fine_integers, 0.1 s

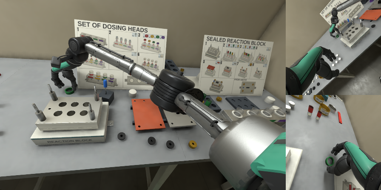R 703 -3 36, 0 1 -100, 70 72 0, 49, tips 15 15 124, 24 78 125, 7 79 125, -10 40 66, -21 39 59. L 413 261 224, 0 0 -100, -83 56 0, 37, tips 15 -21 124, 23 -73 126, 6 -73 125, -10 -40 66, -22 -39 60. Base. Head -30 28. Camera 183 -45 389, 63 -44 -64, -49 -87 12
70323,-345,3597,-11817,-29051,-72,4899,1508,1473,12420,2371,7841,12534,674,7903,12535,-985,4046,6626,-2104,3910,5945,41301,26073,22353,-14755,27734,52,3740,1490,-2077,12426,2332,-7338,12555,621,-7297,12500,-1019,-4040,6596,-2163,-3912,5978,0,0,0,-5227,4936

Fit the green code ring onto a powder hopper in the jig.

70431,-496,3351,-11821,-29052,-70,4907,1523,1406,12428,2368,7842,12536,678,7918,12538,-991,4066,6623,-2154,3915,5940,41311,26081,22344,-14755,27734,52,3759,1500,-2072,12427,2374,-7304,12554,616,-7314,12497,-1028,-4073,6589,-2073,-3913,5915,7,4,0,-5218,4934
